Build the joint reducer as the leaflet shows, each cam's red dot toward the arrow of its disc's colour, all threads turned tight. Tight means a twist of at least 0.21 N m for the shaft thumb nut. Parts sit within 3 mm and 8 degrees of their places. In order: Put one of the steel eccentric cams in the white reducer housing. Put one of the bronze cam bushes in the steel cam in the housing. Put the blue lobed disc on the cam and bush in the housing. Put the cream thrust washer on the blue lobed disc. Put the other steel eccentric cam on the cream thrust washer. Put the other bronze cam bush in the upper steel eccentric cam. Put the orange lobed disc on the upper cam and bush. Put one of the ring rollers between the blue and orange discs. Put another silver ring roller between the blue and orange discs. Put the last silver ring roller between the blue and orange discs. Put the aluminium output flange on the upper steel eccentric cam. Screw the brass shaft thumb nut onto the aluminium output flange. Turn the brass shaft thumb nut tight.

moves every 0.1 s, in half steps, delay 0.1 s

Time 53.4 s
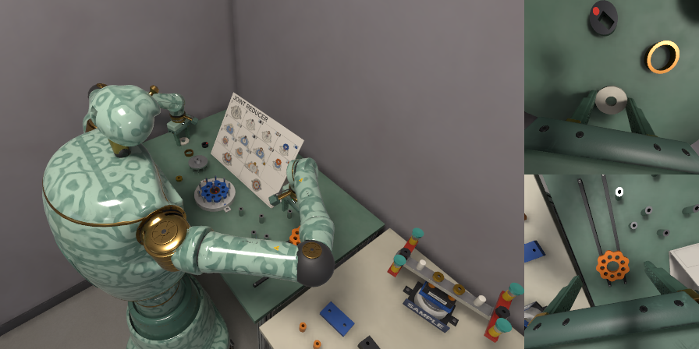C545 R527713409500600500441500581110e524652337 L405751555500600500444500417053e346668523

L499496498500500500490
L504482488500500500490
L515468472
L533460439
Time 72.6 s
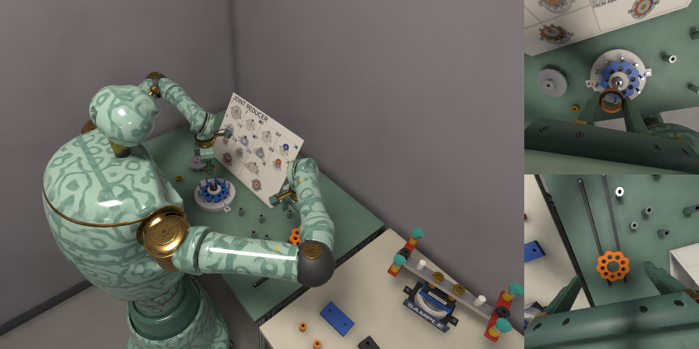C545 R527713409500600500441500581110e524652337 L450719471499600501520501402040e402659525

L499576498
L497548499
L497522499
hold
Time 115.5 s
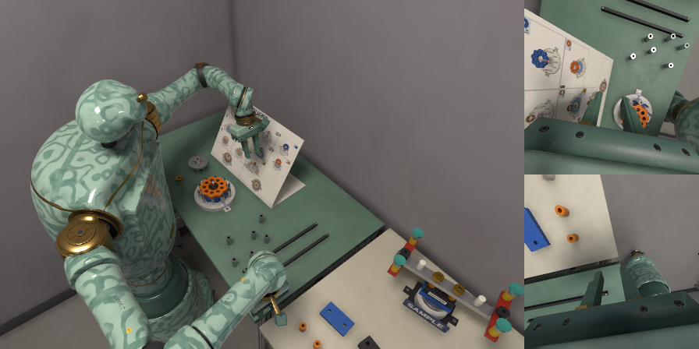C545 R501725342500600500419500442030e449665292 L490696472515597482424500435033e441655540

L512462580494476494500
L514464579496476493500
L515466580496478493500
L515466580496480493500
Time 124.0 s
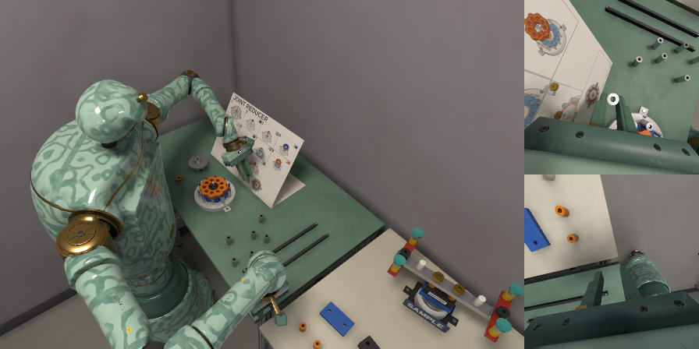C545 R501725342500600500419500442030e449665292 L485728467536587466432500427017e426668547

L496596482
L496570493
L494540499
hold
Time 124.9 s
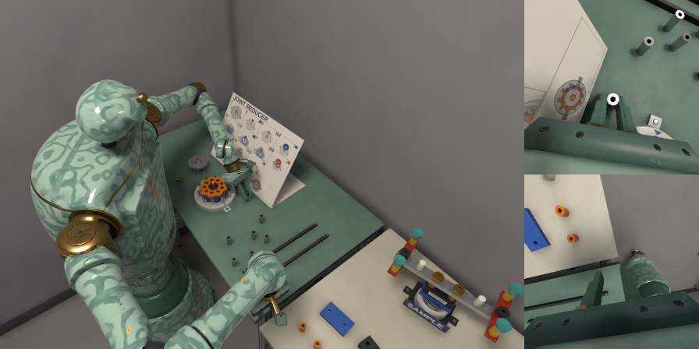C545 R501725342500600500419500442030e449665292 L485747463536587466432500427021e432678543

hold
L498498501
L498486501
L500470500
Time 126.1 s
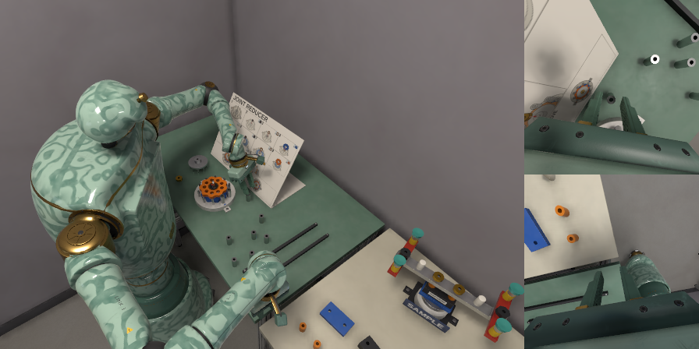C545 R501725342500600500419500442030e449665292 L487735463521597489453500412033e445674536

L501490497513476532500
L501492497511480529500
L499500498508488516500
L497506499504496507500
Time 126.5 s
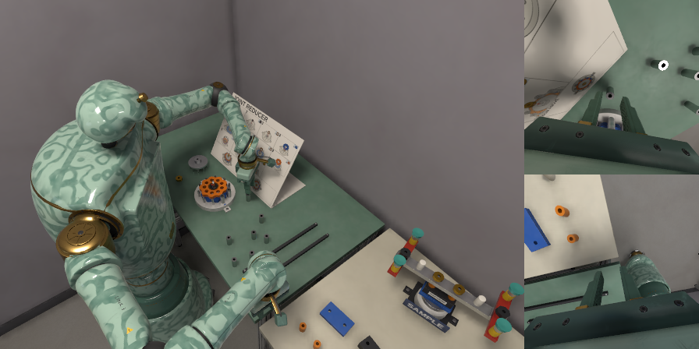C545 R501725342500600500419500442030e449665292 L487734462501600499469500405033e455670529

L498506501
hold
hold
hold
hold
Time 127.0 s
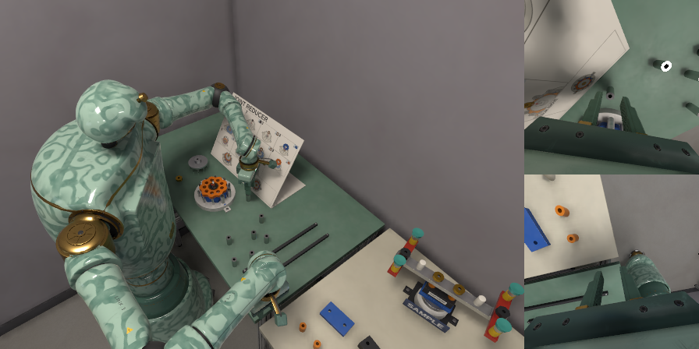C545 R501725342500600500419500442030e449665292 L487735462500600500469500405033e457670527

hold
hold
L498500501
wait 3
L496516500
L495532503
L497542502
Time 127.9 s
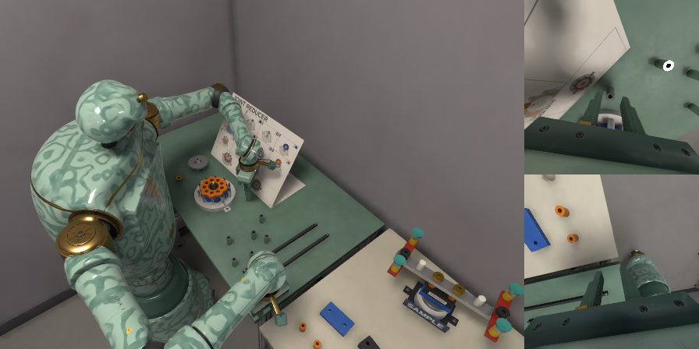C545 R501725342500600500419500442030e449665292 L486737462499600500469500405033e456671527

L497544502
L498536501
L498526501
hold
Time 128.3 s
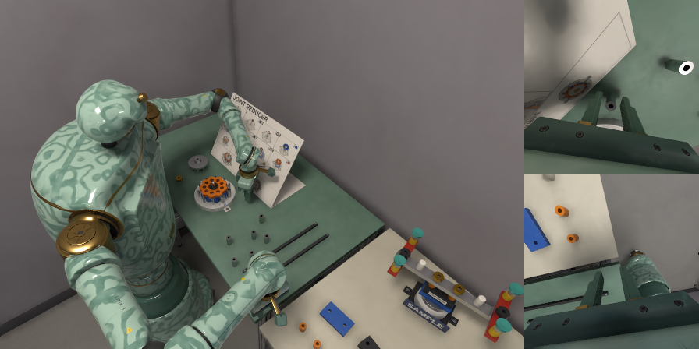C545 R501725342500600500419500442030e449665292 L486746463499600500469500405033e456676527

L500502500
hold
hold
L502500499
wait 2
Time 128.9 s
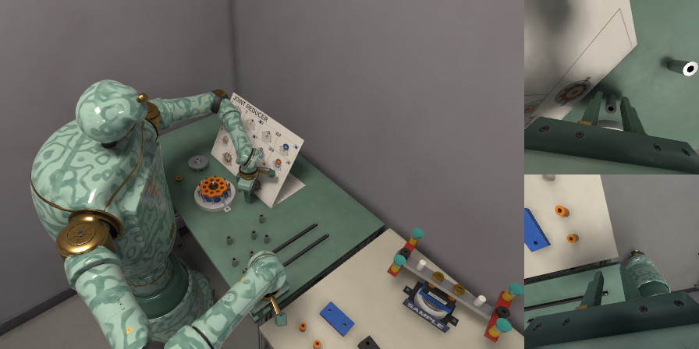C545 R501725342500600500419500442030e449665292 L486747463500600500469500405033e456677527

L500498500
hold
hold
L500500500500500500467
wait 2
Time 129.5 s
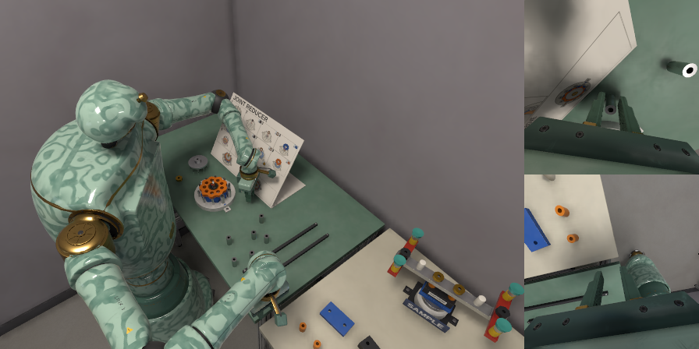C545 R501725342500600500419500442030e449665292 L487747463500600500469500405017e456677526

hold
L497494499
L494476501499496498500
L488454507499488498500
L463440523500466500500
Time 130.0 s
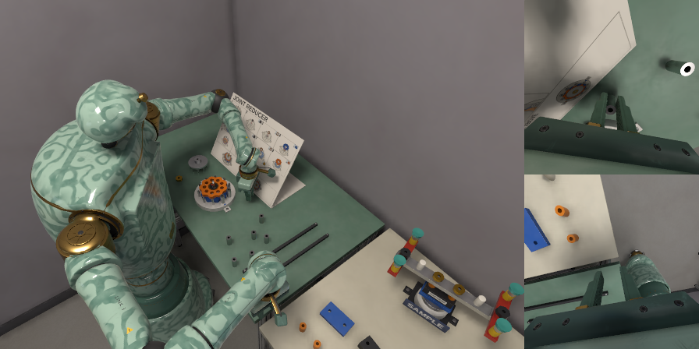C545 R501725342500600500419500442030e449665292 L486745463500600500470500405017e455676527

L439438538501440502500
L430452546501430502500
L432468543499434503500
L449484532499452503500
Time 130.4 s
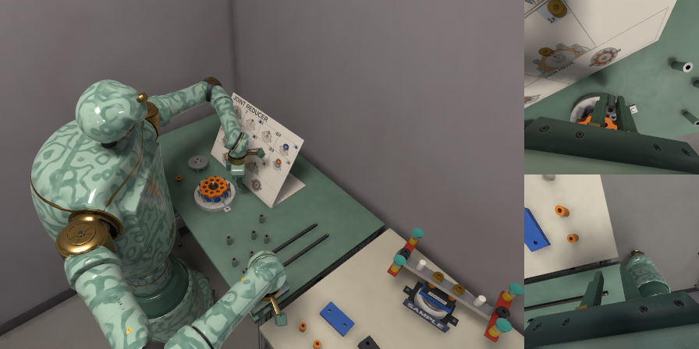C545 R501725342500600500419500442030e449665292 L475733470501600500507500400017e447667536

L471496518501472502500
L486502509
L495500503500496500500
hold
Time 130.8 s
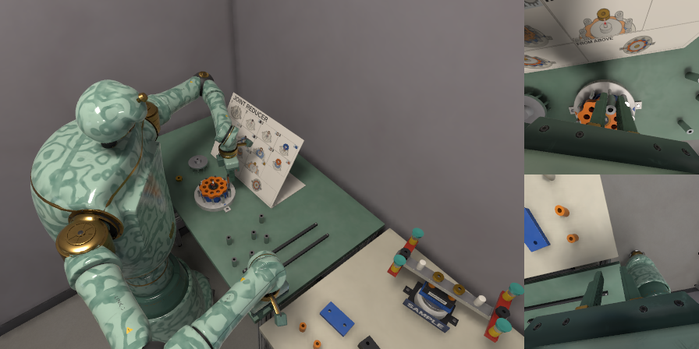C545 R501725342500600500419500442030e449665292 L468731474500600500531500405017e441665541

hold
hold
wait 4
L500508500
L499514503
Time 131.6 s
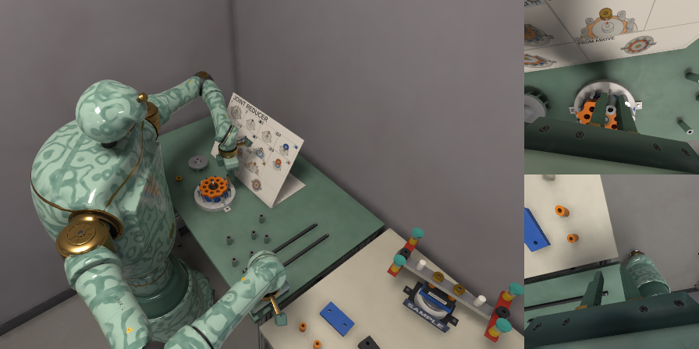C545 R501725342500600500419500442030e449665292 L468731475500600500532500405017e440665541

L498514501
L498510501
L497506499
L496504500
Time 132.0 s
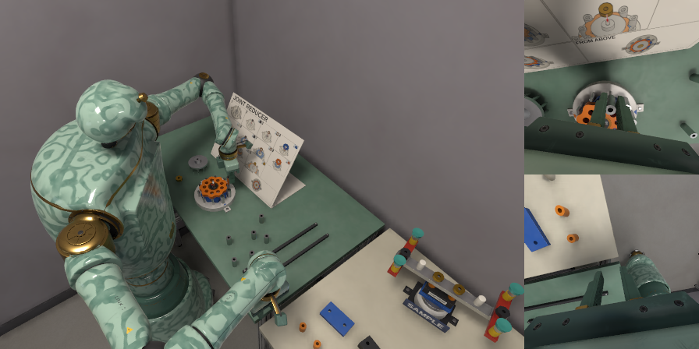C545 R501725342500600500419500442030e449665292 L468734475500600500532500405017e440667541

L496510500
L498518501
L500514500
hold
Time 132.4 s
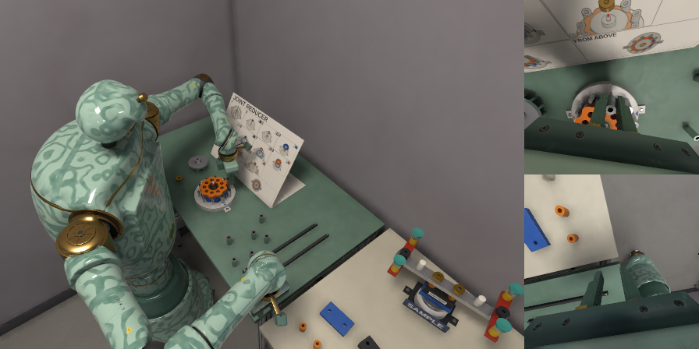C545 R501725342500600500419500442030e449665292 L468737475500600500532500405017e440668541

hold
hold
L500510500
L500522500
L498524501
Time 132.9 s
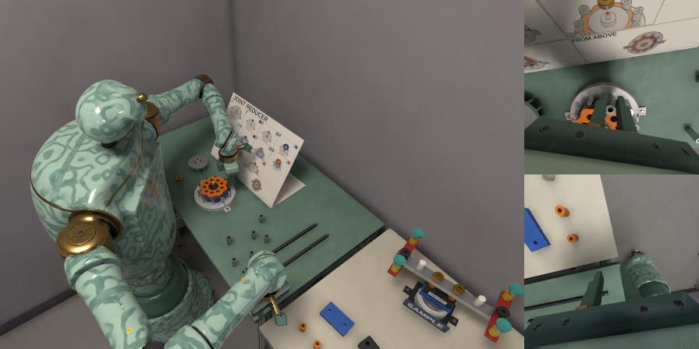C545 R501725342500600500419500442030e449665292 L468738475500600500532500405017e440669540

L498516501
hold
hold
hold
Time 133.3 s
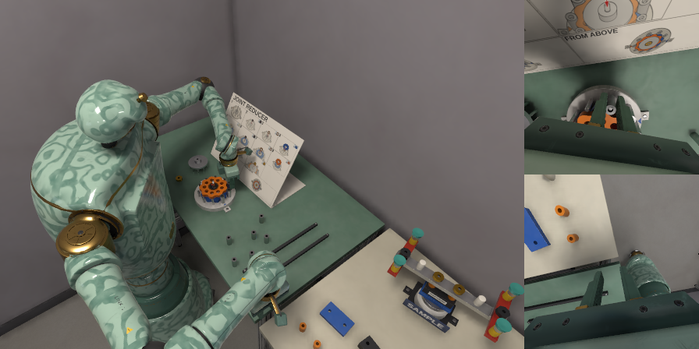C545 R501725342500600500419500442030e449665292 L468742475500600500532500405017e440671540

L498500501500500500516
hold
hold
hold
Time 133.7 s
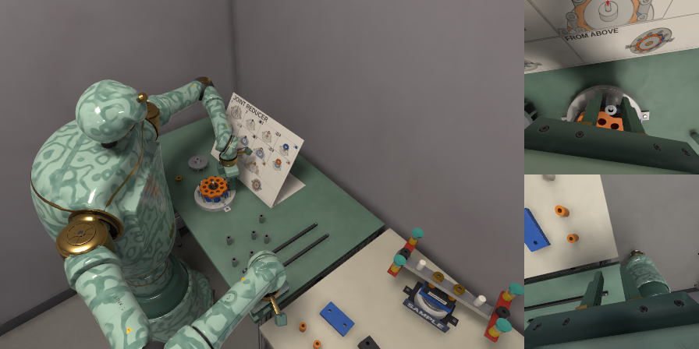C545 R501725342500600500419500442030e449665292 L468742475500600500532500405033e440671540

L500486500
L500460500
L504434514
L511414540
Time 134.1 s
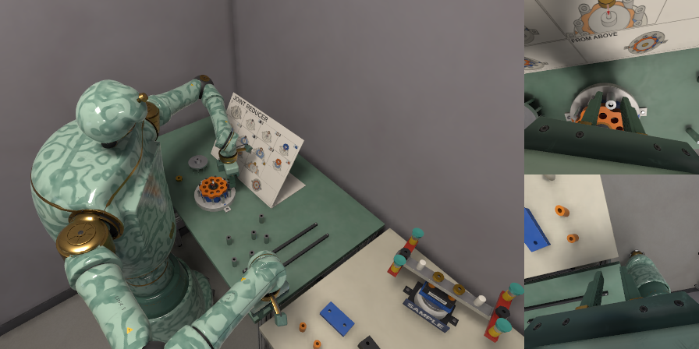C545 R501725342500600500419500442030e449665292 L468736475500600500531500405033e440669541

L514406564
L519408580
L521412586
L522412588
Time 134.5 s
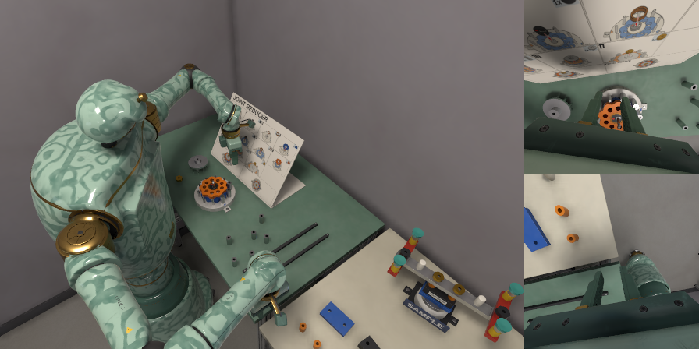C545 R501725342500600500419500442030e449665292 L471717490500600499531499405033e429660547

L522412588
L522412588
L521414590
L522416592
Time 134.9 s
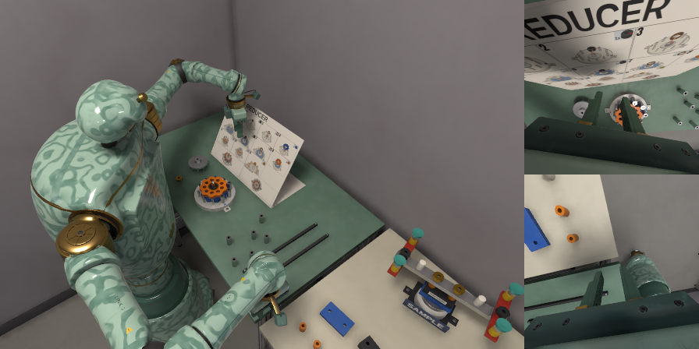C545 R501725342500600500419500442030e449665292 L476698508500600499531499405033e418657550

L522420595
L522426602
L519440609
L517454614
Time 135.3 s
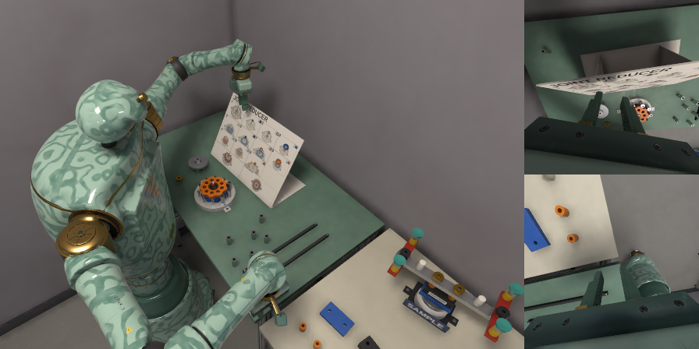C545 R501725342500600500419500442030e449665292 L481682529500600499531499405033e417654550

L513480619
L508514618
L501548610
L494574596
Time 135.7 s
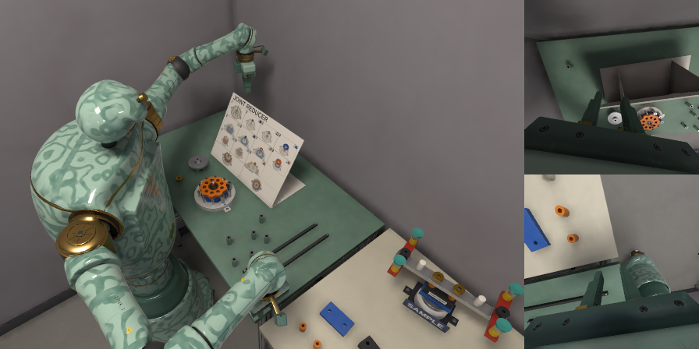C545 R501725342500600500419500442030e449665292 L484680554500600499531499405033e417654550

L489588587
L482594584
L477594583
L468592581
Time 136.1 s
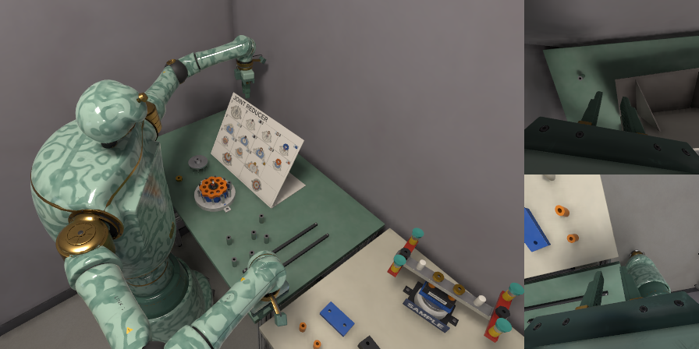C545 R501725342500600500419500442030e449665292 L481699572500600499531499405033e414658551

L457588581
L444580580
L439580572
L446584557
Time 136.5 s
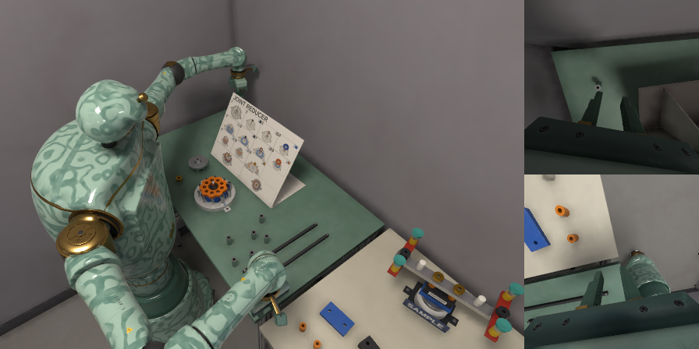C545 R501725342500600500419500442030e449665292 L471718589500600499532499405033e410660551

L463576539503500501500
L482558521
L494536506
L498520501
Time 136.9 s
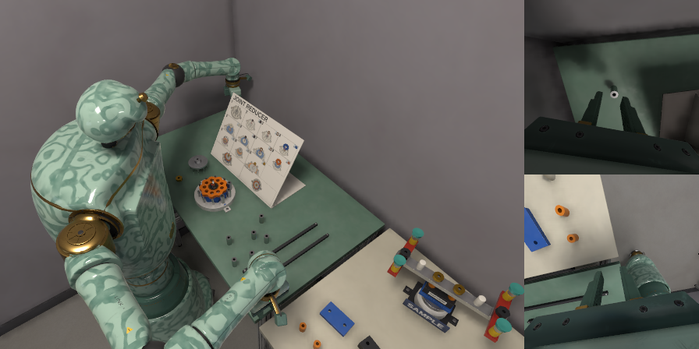C545 R501725342500600500419500442030e449665292 L465733596500600500531500405033e410662551

L498510501
hold
hold
hold
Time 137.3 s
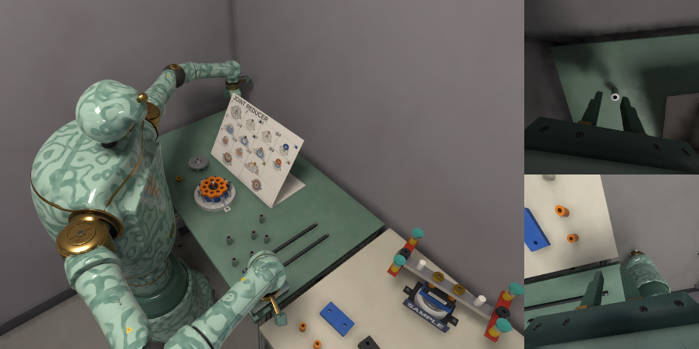C545 R501725342500600500419500442030e449665292 L465735596500600500532500405033e411663551

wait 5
L502500499
hold
hold
L497498499
L499500498
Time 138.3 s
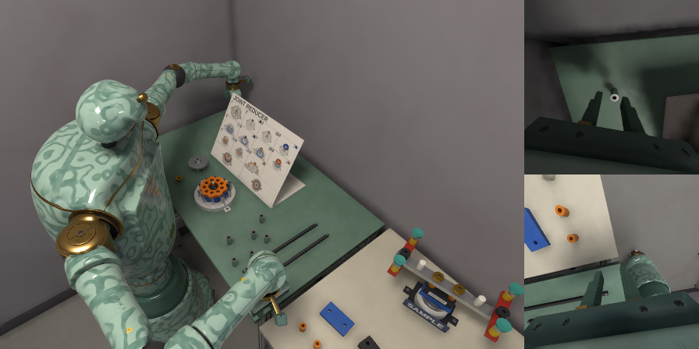C545 R501725342500600500419500442030e449665292 L465735596500600500532500405033e411663551

L499514491
L500530486
L498540489
L497544492
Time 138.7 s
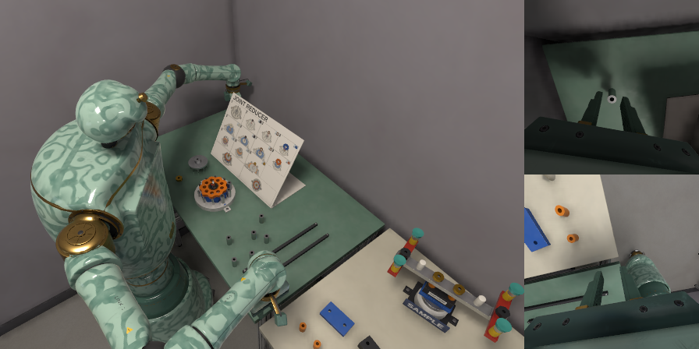C545 R501725342500600500419500442030e449665292 L465739594500600500532500405033e411663551

L498538497
L500528500
L500516500
hold
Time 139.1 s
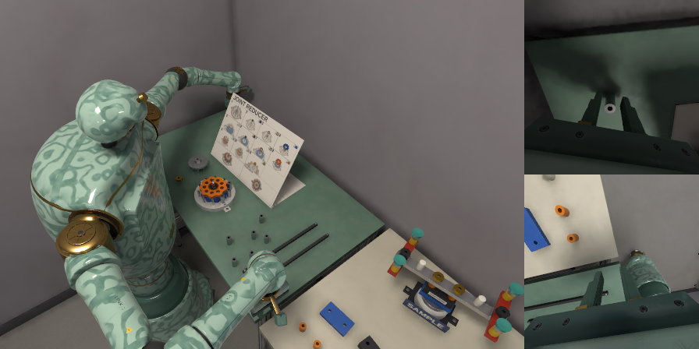C545 R501725342500600500419500442030e449665292 L465747593500600500532500405033e413665551

hold
hold
L500498500500500500467
hold
hold
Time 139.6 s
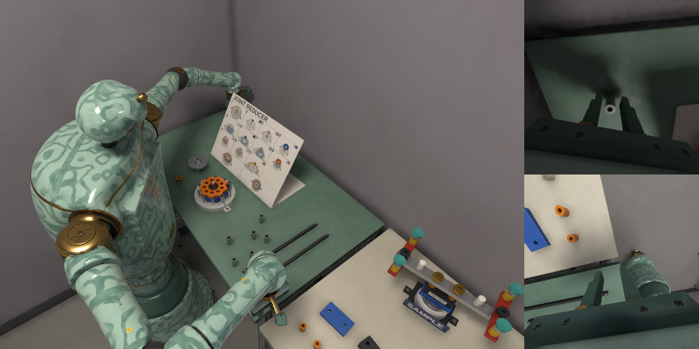C545 R501725342500600500419500442030e449665292 L465747593500600500532500405016e413666551

hold
L497486499
L497462499
L505434490
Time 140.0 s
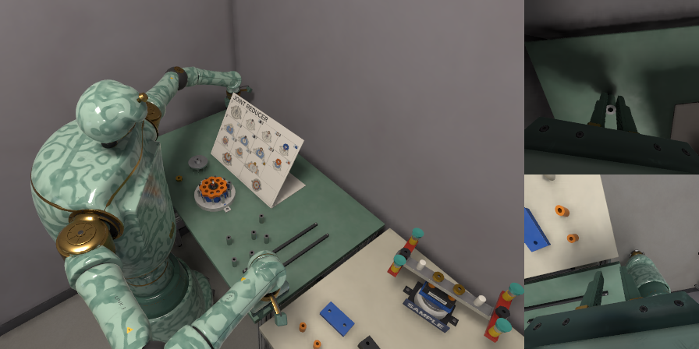C545 R501725343500600500419500442030e449665292 L465745593500600500531500405017e413665551

L519412469
L530402450
L541406437
L545412429
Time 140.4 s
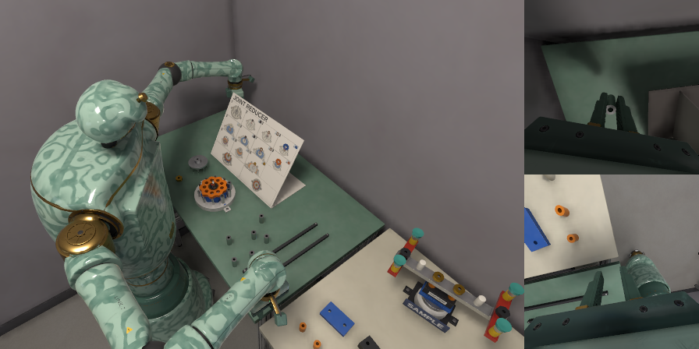C545 R501725342500600500419500442030e449665292 L470726586500600501531501405017e407661552

L548412425
L548412425
L548412425
L545412425
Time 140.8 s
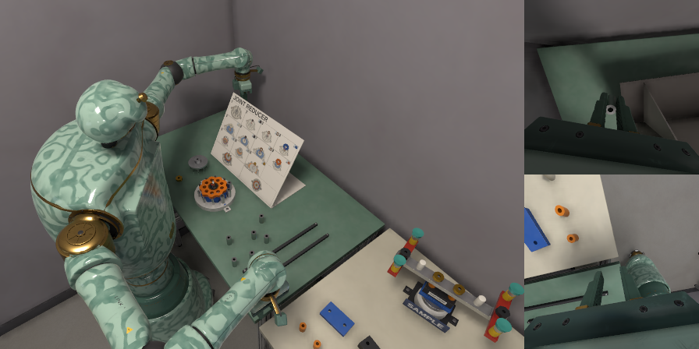C545 R501725342500600500419500442030e449665292 L480707570500600501532501405017e409659551

L544410423
L542410424
L539410423e555474487
Re500496500 L532408423e549458484
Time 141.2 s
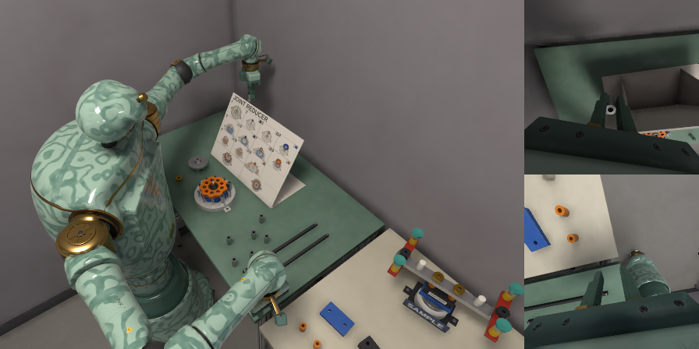C545 R501725342500600500419500442030e449665292 L489688554500600500531500405017e419658550

Re499498498 L523406420e539442483
L505430414e518448487
L489470403e499464494
L484518399e488484500
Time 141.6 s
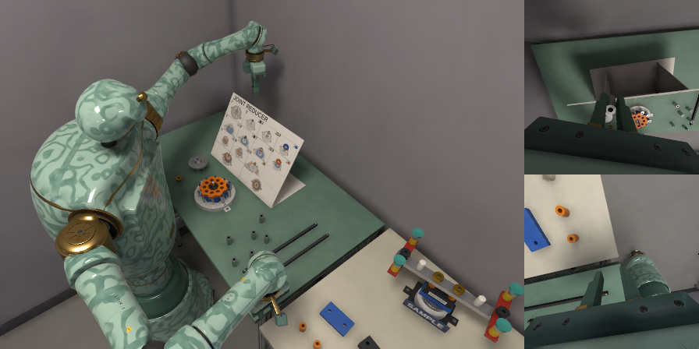C545 R502725342500600500419500442030e449664292 L492672536500600501532501405017e427647546

L491552399e500502500
L501570400e512508497
L506580404497502499500e525516494
L508582408e534520490
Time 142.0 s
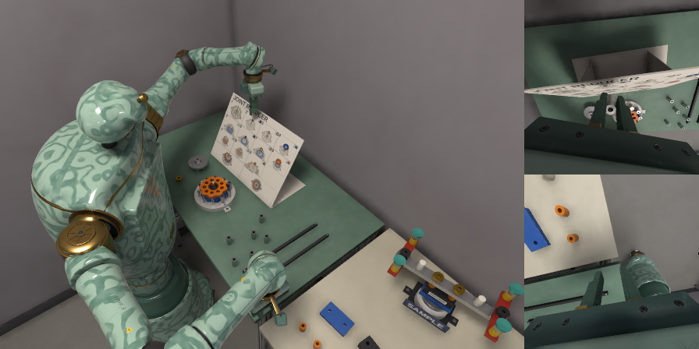C545 R501725342500600500419500442030e449665292 L491683515499600501532501405017e427646546

L509584409e539522487
L509584409
L511586408
L509584412
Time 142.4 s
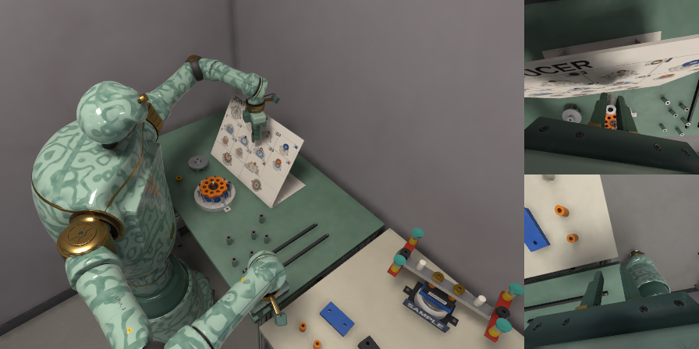C545 R501725342500600500419500442030e449665292 L493701496499600501531501405017e436650542

L506582419
L504570439
L502552466
L500532486
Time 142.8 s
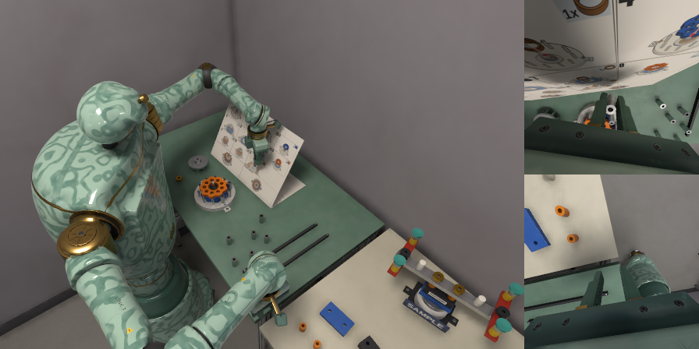C545 R501725342500600500419500442030e449665292 L494717481499600501531501405017e447654536

L500514496
L499504498
hold
hold
hold
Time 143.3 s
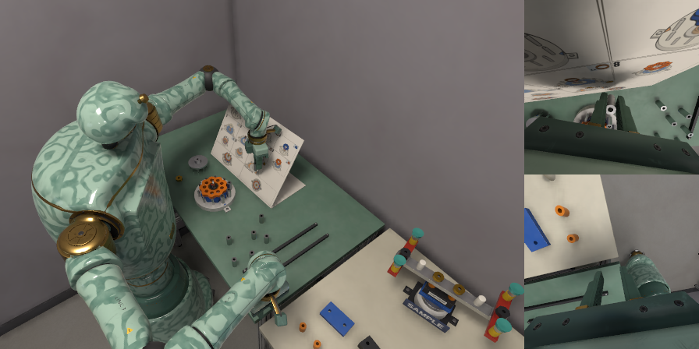C545 R501725342500600500419500442030e449665292 L495720480500600500531500405017e448657536

hold
hold
L497500499
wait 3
L500498500 B500499502
B499494511
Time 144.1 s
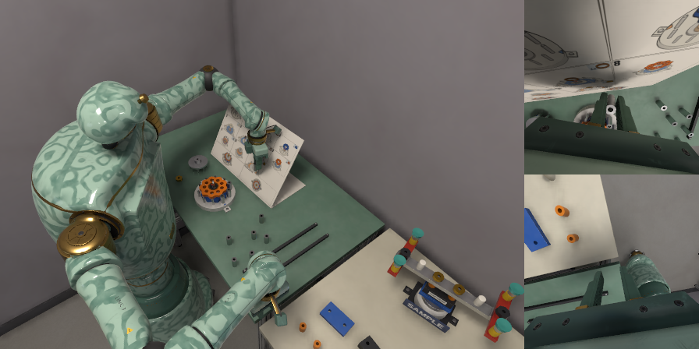C545 R501725342500600500419500442030e449665292 L494720480500600500531500405017e448657536

B497487524
B496480537
B496473549
B496468558
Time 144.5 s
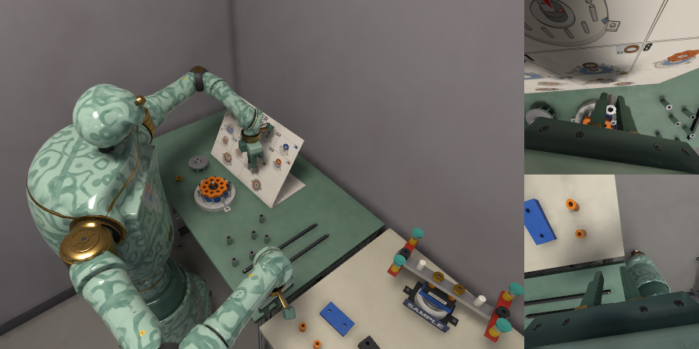C545 R506725346500600500424500435030e456665291 L487720483500600500539500408017e439657534

B495465566
B495462571
B495459576
B495458577
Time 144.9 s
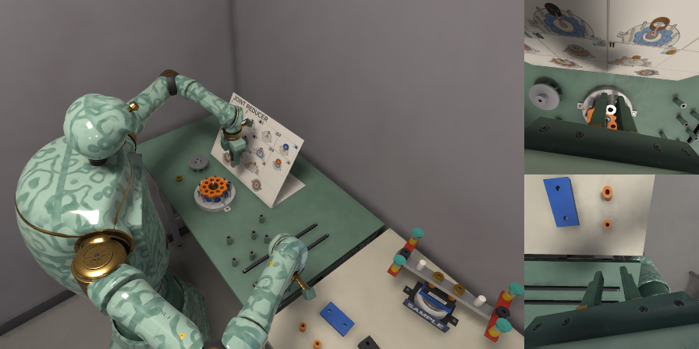C545 R515725356500600500439500421030e477665292 L469720486500600500557500418017e413657528

B494459574
B495462570
B495465565
B495470556
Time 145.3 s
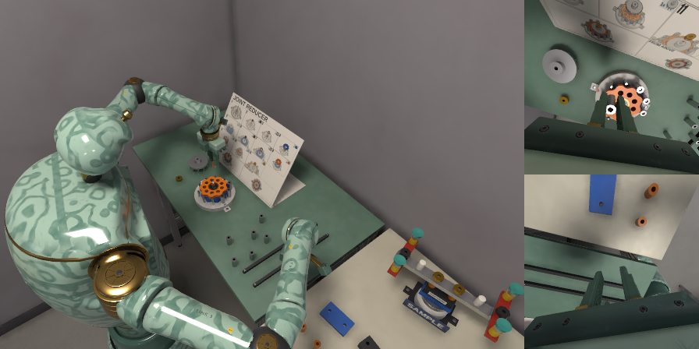C545 R523725369500600500457500410030e500665298 L450720486500600500573500432017e386657514

B496475546
B497481534
B498488523
hold
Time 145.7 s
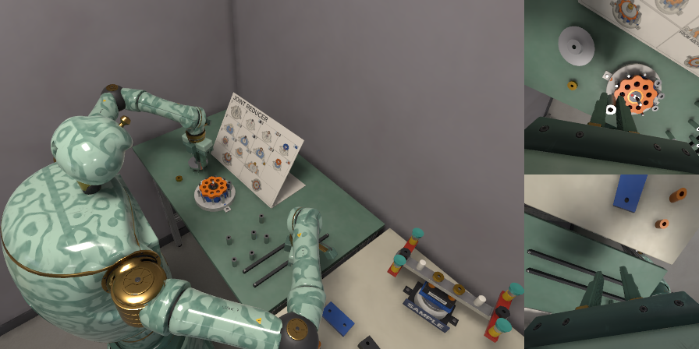C545 R526725377500600500469500405030e514665305 L439720483500600500581500442017e370657502

hold
hold
hold
hold
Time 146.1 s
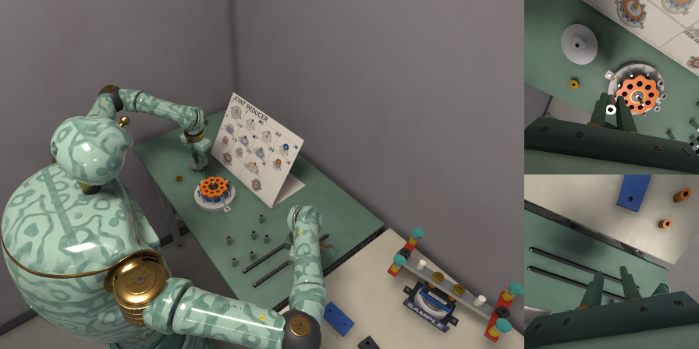C545 R526725378500600500470500405030e515665306 L438720484500600500582500443017e368657500

L509492499
L525492498
L556512498
L580536499
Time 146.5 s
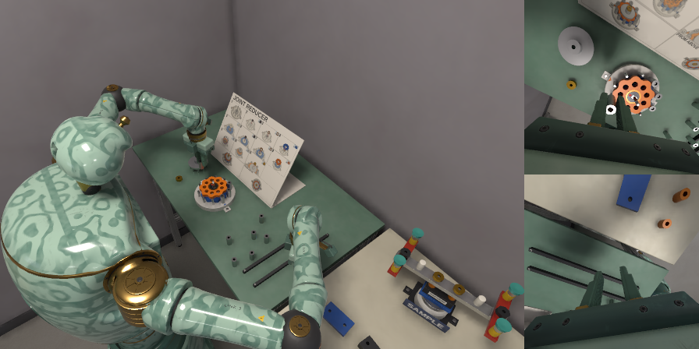C545 R526725378500600500470500405030e515665306 L442720483500600500582500442017e371656500

L587544500
L579542498
L551532499
L528522499
